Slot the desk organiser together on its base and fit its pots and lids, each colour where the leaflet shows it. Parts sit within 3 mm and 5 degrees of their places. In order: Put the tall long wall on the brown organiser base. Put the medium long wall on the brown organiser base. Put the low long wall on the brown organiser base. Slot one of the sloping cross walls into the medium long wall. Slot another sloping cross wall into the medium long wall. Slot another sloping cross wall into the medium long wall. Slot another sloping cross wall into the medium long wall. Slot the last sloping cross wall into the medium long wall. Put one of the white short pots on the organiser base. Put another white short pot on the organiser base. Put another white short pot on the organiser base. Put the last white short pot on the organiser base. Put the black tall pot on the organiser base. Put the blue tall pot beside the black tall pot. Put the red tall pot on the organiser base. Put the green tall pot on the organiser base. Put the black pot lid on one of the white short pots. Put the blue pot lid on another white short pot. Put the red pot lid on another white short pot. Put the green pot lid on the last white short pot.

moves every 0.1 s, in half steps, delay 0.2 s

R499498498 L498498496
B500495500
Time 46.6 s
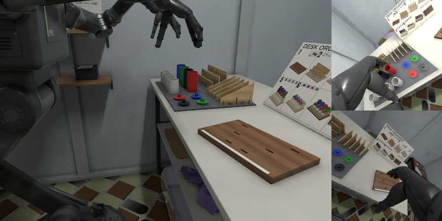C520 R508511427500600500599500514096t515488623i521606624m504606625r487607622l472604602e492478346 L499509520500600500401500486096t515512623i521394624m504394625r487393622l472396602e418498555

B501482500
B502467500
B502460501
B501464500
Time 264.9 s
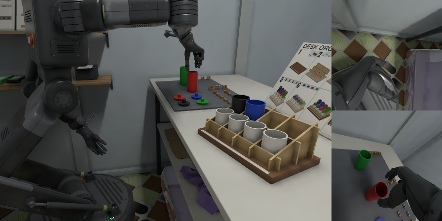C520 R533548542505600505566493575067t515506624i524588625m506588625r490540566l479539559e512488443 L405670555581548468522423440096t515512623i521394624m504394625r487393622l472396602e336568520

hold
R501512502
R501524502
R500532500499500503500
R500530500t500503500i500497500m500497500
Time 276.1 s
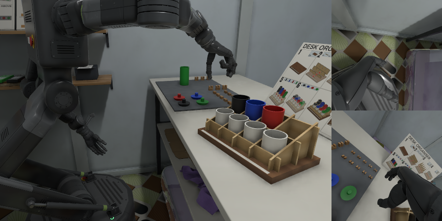C520 R551545476506600501596494528068t515505624i524588625m506588625r490541566l479539560e495488393 L405670555581548468522423440096t515512623i521394624m504394625r487393622l472396602e337568519

R468502635500480500500e548482601
R466504636500480500500e542482608
R468502635500480500500
R468504635500480500500
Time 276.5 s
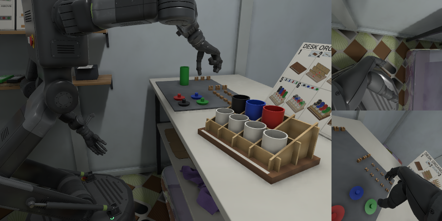C520 R545546504506600502590493543068t515505624i524588625m506588625r490541566l479539560e506486412 L405670555581548468522423440096t515512623i521394624m504394625r487393622l472396602e337568519

R468502635502480499500
R468502635502478499500e510498616
R467502633500478500500e502500617
R466500636502480499500e494504619
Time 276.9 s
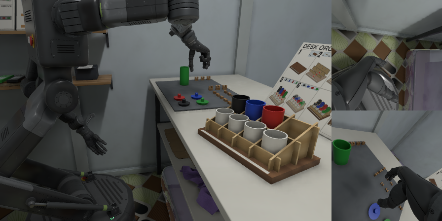C520 R538547532506600503583493555068t515505624i524588625m506588625r490541566l479539560e512485436 L406670555581548468522423440096t515512623i521394624m504394625r487393622l472396602e337568520

R466502636502480499500e485510614
R467502633502480499500e476510614
R469502628500480500500e468516615
R474502608502482499500e467514598
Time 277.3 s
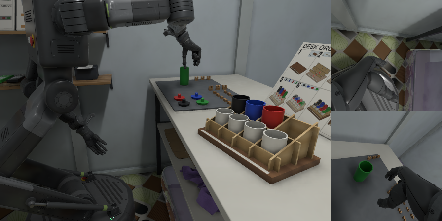C520 R531547559505600504574494567068t515505624i524588625m506588625r490541566l479539560e511485460 L405670555581548468522423440096t515512623i521394624m504394625r487393622l472396602e337568519

R480500583502486499500
R491498543
hold
R504498498
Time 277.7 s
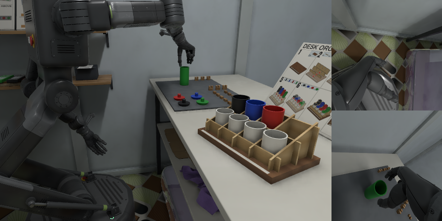C520 R526548580504600504566494575068t515505624i524588625m506588625r490541566l479539560e504488480 L405670555581548468522423440096t515512623i521394624m504394625r487393622l472396602e337568519

hold
hold
R501512497
R501526497
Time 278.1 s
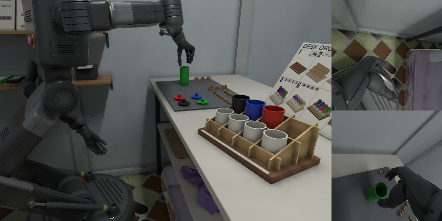C520 R526548581505600505566493575068t515505624i524588625m506588625r490541566l479539560e503488482 L405670555581548468522423440096t515512623i521394624m504394625r487393622l472396602e337568520

R503534497
R502530499t500503500i500497500m500497500
R502520499t500506500i500494500m500495500
R499512498m500495500
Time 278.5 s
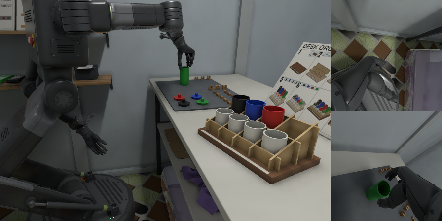C520 R526553580505600505566493575067t515505624i524588625m506588625r490541566l479539560e503491482 L405670555581548468522423440096t515512623i521394624m504394625r487393622l472396602e337568520

Rt500505500i500495500m500495500
Rt500504500i500495500m500495500
Rt500504500i500495500m500495500
Rt500504500i500495500m500495500
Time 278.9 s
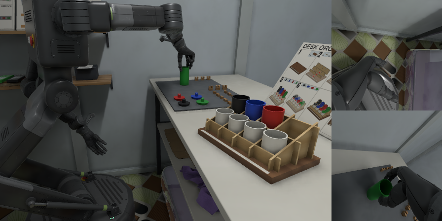C520 R526556580505600505566493575055t515512624i524581625m506582625r490541566l479539560e503493482 L405670555581548468522423440096t515512623i521394624m504394625r487393622l472396602e337568520

Rt500499500i499500500m500495500
Ri500501500m500495500
Rt500504500i500498500m500499500
Rt500512499i500495500m500498499r500500498l500501498
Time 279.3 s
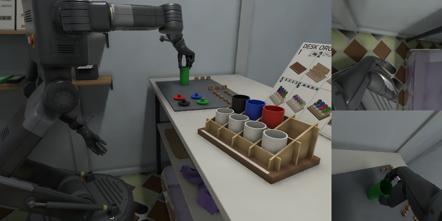C520 R526556580505600505566493575050t515512624i524578625m506577626r490541566l479539560e503493482 L405670555581548468522423440096t515512623i521394624m504394625r487393622l472396602e337568520

R500488500t501518498i499492499m500495498r500500497l501500497
R500474500t501515498l501500497
R500466500t501515498i499491499m500492498r500500497l501500497
R499470498m500492498r500500497
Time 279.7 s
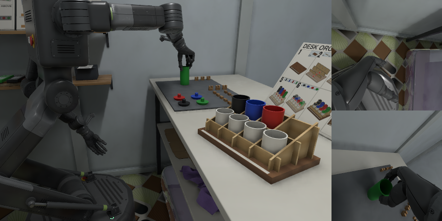C520 R526554580505600505566493575047t515515624i524578625m506577625r490541564l479539558e503493482 L405670555581548468522423440096t515512623i521394624m504394625r487393622l472396602e337568520

R499480498l500500498
Rr500500497l500500498
hold
Rr500501497l500501498
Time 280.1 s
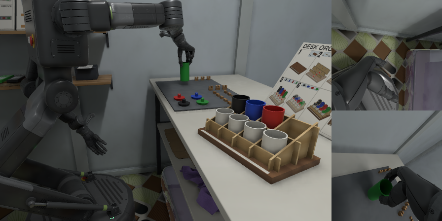C520 R526549580505600505566493575047t515514624i524577625m506576625r490540561l479539555e503490481 L405670555581548468522423440096t515512623i521394624m504394625r487393622l472396602e337568520

hold
hold
Rr499501498l500501499
R500498496
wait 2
R499498498r500501499l500501499
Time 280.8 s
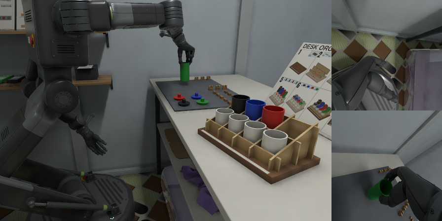C520 R526550580505600505566493575047t515514624i524577625m506576625r490542557l478541552e504490481 L405670555581548468522423440096t515512623i521394624m504394625r487393622l472396602e337568520

hold
hold
R508494468502504499500e514486472
R517488435502508499500
R527480398500514500500
